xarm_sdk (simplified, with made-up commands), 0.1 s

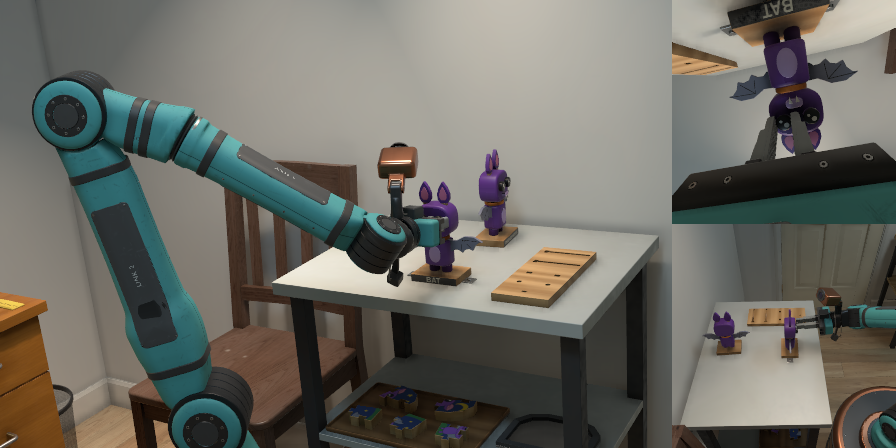R 381 -360 129, 97 -22 -13, 22 98 -3, 20. Camera -1239 -808 642, 89 36 -28, 35 -93 -10
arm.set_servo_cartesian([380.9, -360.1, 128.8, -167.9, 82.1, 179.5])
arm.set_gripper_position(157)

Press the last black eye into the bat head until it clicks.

arm.set_servo_cartesian([385.9, -361.4, 129.9, -169.4, 81.1, 177.9])
arm.set_gripper_position(2)
